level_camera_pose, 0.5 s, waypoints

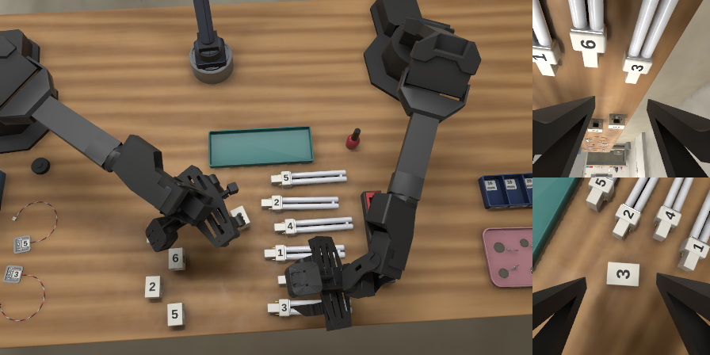R -65 792 225, 35 92 16, 53 -5 -85, 58. L 52 798 71, -61 78 -13, 16 -3 -99, 43. Camera 882, 0 94 34, 100 0 0
R484698306535592516553495415058 L513699268439578487516497401043

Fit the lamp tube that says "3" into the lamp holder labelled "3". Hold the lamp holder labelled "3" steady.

R485702306539591515542497409058 L512705264434575493502492400043
